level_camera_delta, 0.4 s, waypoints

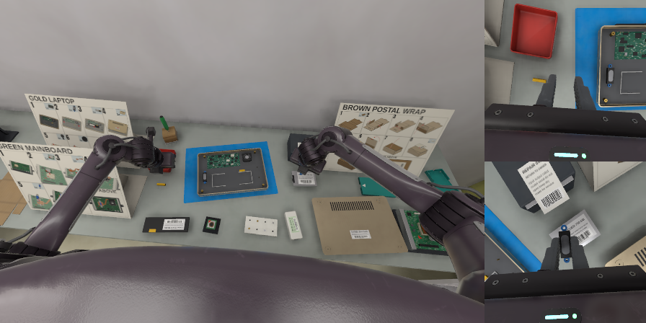R 244 692 399, 18 94 30, 85 0 -52, 17. L -287 674 396, 0 94 34, 100 0 1, 28. Base. Camera 813, 0 85 52, 100 0 0

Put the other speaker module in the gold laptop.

R371514526500450500484 L500500500 B500500500
